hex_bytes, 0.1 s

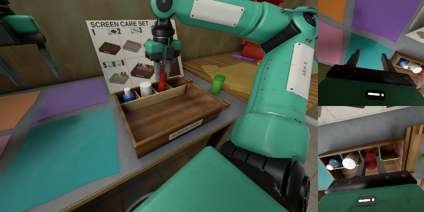R 13 181 390, 0 100 0, 88 0 47, 31. L -316 120 262, 0 100 -1, 80 1 61, 66. Base. Head -36 40. Camera 279, 0 65 76, 100 0 0

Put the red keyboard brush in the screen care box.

8037F484B800800800CAA800800800800800800666800800800800800
